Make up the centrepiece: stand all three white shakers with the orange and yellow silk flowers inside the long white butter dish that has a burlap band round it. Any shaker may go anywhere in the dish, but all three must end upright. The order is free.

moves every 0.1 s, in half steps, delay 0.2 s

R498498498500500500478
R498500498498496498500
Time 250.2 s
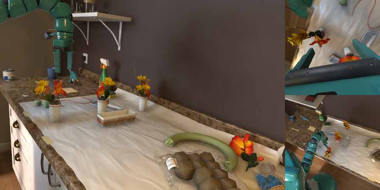C515 R417544490500600500509500600110e375486456

R498502498497492493500
R499506496495484491500
R499510494492476487500
R501512494488470484500
R501508494486470484500
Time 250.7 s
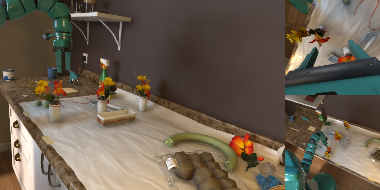C515 R417545489506600496498504600088e372490458

R501504494486470486500e466508511
R501504492484468485500
R499502492484468485500
R499500492484470485500
R499498494482470485500
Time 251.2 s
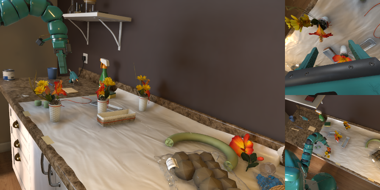C515 R418547488522597488471519594088e364496461

R501494494482470485500
R501494494482470487500
R501492494482470487500
R501488496480472487500
R499486496480472487500
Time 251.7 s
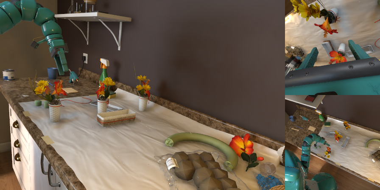C515 R418546486538591481450537578088e356504463

R498484498480472487500
R498482498478472487500
R498484498479474489500
R498486498481478491500
R498486498485484492500e450446495
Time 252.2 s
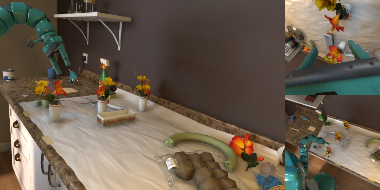C515 R418542486553581476438556555088e350510465

R498488500489488494500
hold
R494498499498496498500
hold
hold
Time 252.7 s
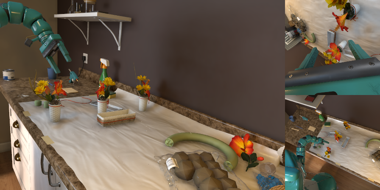C515 R418539486559577474436563544088e343504464

hold
hold
R498500498
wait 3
R498498498
Re508518501
hold
hold
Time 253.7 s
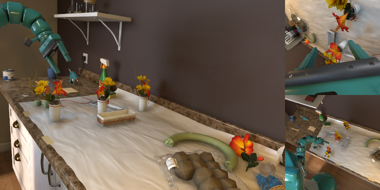C515 R417539486558577474436563544088e343505464

R500500498e504510503
hold
hold
hold
R492506501494496497500e488508502
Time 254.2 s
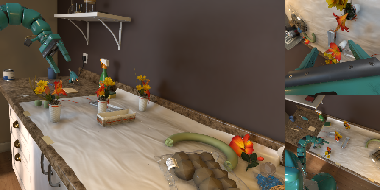C515 R418540486559577474436564544088e344507465

R485512506489492492500e473516504
R480520509482488485500e463538506
R482524509479486481500
R482526509477482478500
R483528508475480478500
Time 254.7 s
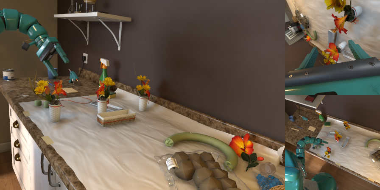C515 R414544488567568470440574531088e338515465

R482526509475480478500
R485526508475480478500
R483526508477478478500
R483524508477478478500
R483524508477478480500
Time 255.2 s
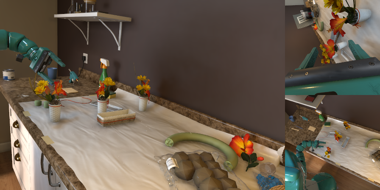C515 R410551490584546472453588502088e331536461

R483528506476478482500
R483526504476476482500
R481524505476476484500e518578458
R481528503474476486500e524580461
R482532499474476486500e527582456
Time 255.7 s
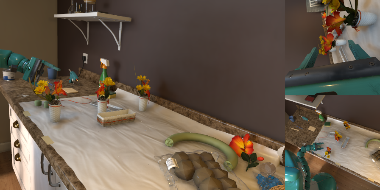C515 R405557492595526484471592474088e332556452

R481532493474476488500
R481532489473476490500
R482532487471476490500e509576453
R482532485471478492500e499574453
R485530480469478493500e500564449
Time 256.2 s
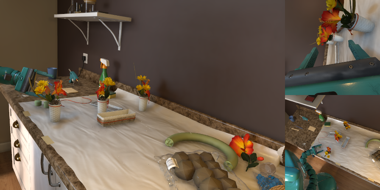C515 R399566491599514502489584447088e337576439

R485530476469478493500e500556443
R488526472468480495500e494548446
R488524470466482495500e492542446
R493520469466484495500e489536450
R495518467466484497500e485530451
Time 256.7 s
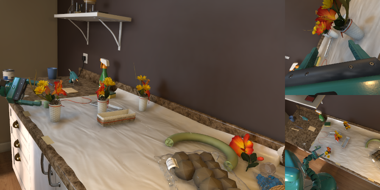C515 R395574484598512517506565424088e336590424

R499516465466486497500e487524454
R501510468466488497500e498514461
R505510468464488497500e497512465
R509508469462490496500e497510467
R512504472464492497500e508502475
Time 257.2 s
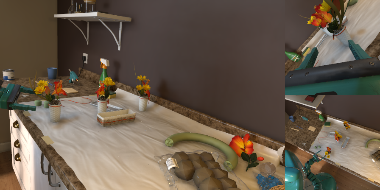C515 R395578475595517526518538409088e334596412

R516504476464492495500e509500481
R517504480466494495500e498502488
R515502482470496496500e499500494
R512500488478498497500e507498497
R509500493484498498500
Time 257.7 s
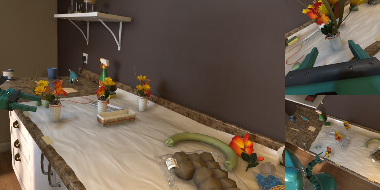C515 R398579469594522526525507403088e335596407

hold
hold
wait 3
R502500502
hold
hold
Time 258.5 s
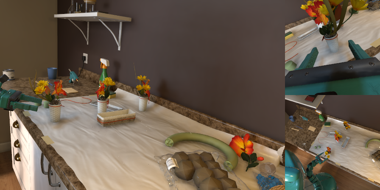C515 R400579468594523525526500403088e336596407

hold
R519506507500500500493
R542510514
R560512519
R566512520500500500500
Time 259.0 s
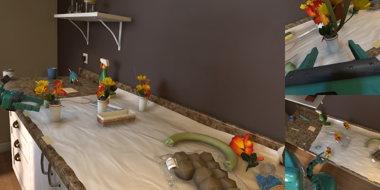C515 R404580470594523525526500403085e338596408

R556512517
R539508512500500500500
R519502505
R506498503
hold
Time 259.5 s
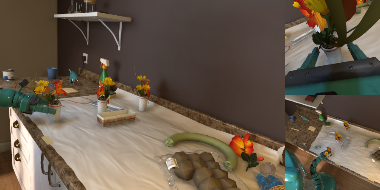C515 R417583473594523524525500403081e345596411

R498500502500500500460
R500500500500500500460
R500500500500500500460
hold
hold
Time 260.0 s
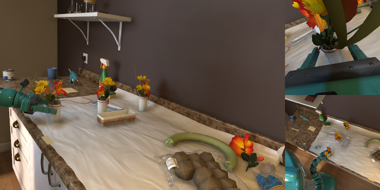C515 R417583473594523524525500403081e345596411

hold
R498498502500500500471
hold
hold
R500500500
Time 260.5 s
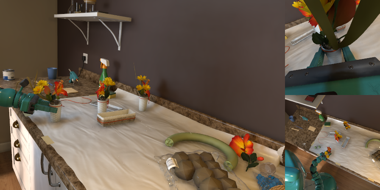C515 R416583473594523524525500403046e345595411

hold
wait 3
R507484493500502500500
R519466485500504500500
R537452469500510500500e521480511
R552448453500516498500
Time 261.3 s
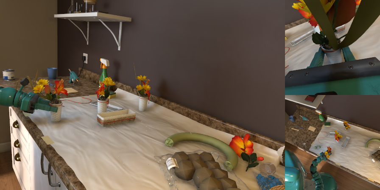C515 R418579472594523523524500403047e346594411

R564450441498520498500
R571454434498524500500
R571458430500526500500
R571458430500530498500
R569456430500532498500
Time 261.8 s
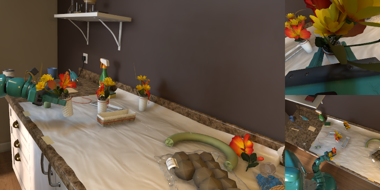C515 R435567456597523506506499400051e358588413

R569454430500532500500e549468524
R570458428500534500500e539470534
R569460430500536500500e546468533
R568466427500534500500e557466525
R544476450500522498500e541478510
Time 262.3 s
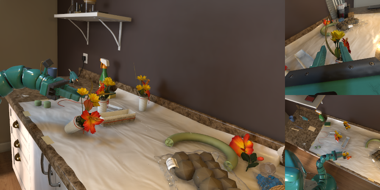C515 R454557437594523476476499403037e371580419

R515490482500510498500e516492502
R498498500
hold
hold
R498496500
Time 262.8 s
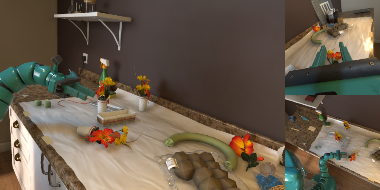C515 R460554431592522467466500406037e376577421

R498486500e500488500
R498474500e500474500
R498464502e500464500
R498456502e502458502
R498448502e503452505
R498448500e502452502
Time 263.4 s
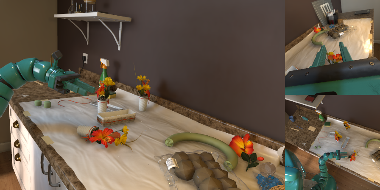C515 R460548431592522467466500406037e377570421

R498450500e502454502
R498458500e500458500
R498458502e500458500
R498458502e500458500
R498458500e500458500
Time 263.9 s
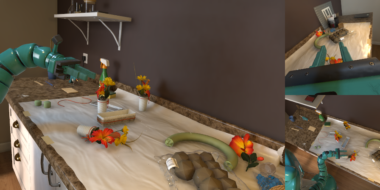C515 R460535430592522467466500406037e377558421

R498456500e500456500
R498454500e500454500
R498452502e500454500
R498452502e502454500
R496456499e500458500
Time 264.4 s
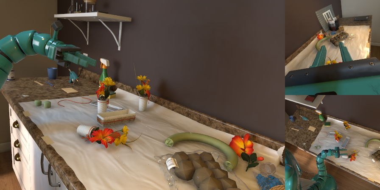C515 R460524431592522467466500406037e377546421

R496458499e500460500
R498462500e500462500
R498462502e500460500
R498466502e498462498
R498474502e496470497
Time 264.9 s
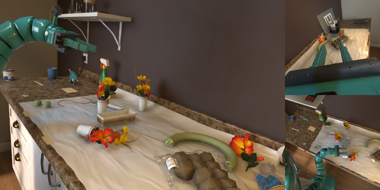C515 R460513430592522467466500406037e377535421

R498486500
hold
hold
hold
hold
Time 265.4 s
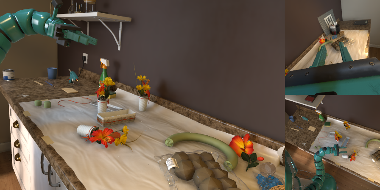C515 R460508430592522467466500406037e376531421

R504516501503500507539
R512540500504500513500
R523566497509502520500
R527586498514502526500
R522598499518502529500
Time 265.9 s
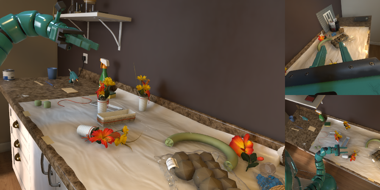C515 R463516430589531467465500406037e378532421

R516600500520502531500
R510598501520502531500
R506594503520502531500
R499592504520504531500
R493586505520504531500e512498500
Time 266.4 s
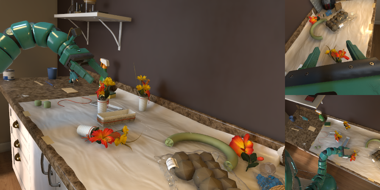C515 R468543430576559473462506408076e382533420

R487582508522504532500
R484578510522504530500
R480574511522506530500
R476568515522506530500
R473560516522506530500
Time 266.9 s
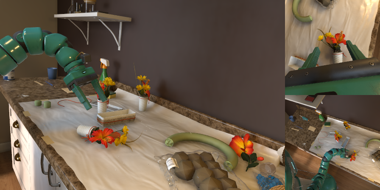C515 R466565432555582483455512411076e386533419

R471554518520506529500
R471544516518506527500
R473534516517504523500
R478522513512502516500
R485514508509502509500
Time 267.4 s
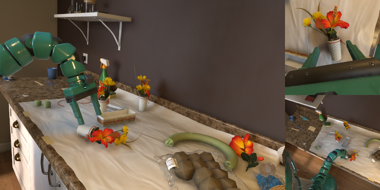C515 R459579437533594496447515417076e390532417

R491506505505502505500
hold
hold
hold
R504508501501500506500
R506516499504498513500
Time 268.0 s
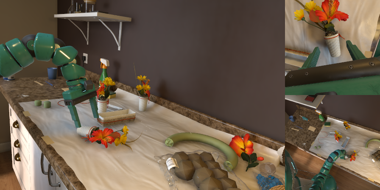C515 R457581438529596499445516418076e390532416

R508522499509498520500
R508524499513498524500
R506526501512498528500
R504524503514498528500
R500524502512498526500
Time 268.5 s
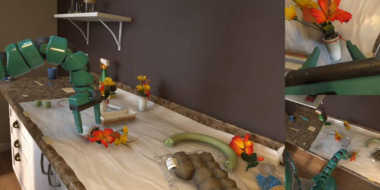C515 R460587438511599506444511418076e403529411

R500522502511498522500
R496522501508498515500
R497518504
R497512504
R499508506502500500460
